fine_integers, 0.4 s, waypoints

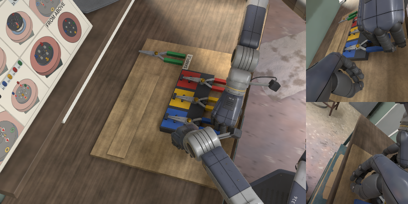R 327 68 59, 1 -1 -100, 15 99 -1, 2, tips 16 37 124, 24 53 126, 6 54 125, -10 40 66, -21 39 59. L 419 165 57, 0 0 -100, -57 82 0, 1, tips 15 -36 124, 24 -53 126, 6 -52 125, -10 -41 66, -21 -39 60. Base. Camera 267 815 1094, 24 -59 -77, -95 -32 -5
32744,6752,5910,2381,31258,-169,154,1551,3667,12406,2407,5266,12575,632,5375,12516,-959,4042,6596,-2140,3935,5919,41913,16482,5744,-9447,29960,-62,129,1497,-3603,12421,2415,-5276,12574,610,-5188,12540,-978,-4054,6585,-2091,-3877,5975,0,0,0

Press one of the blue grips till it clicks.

32537,6898,4432,2522,31266,-30,0,1456,4290,12410,2396,5046,12552,630,5051,12508,-960,4042,6600,-2155,3935,5868,41640,16346,1930,-9582,29933,-69,0,1604,-4590,12281,2306,-4683,12460,608,-4788,12432,-984,-4051,6513,-2064,-3869,5978,-3,3,-2
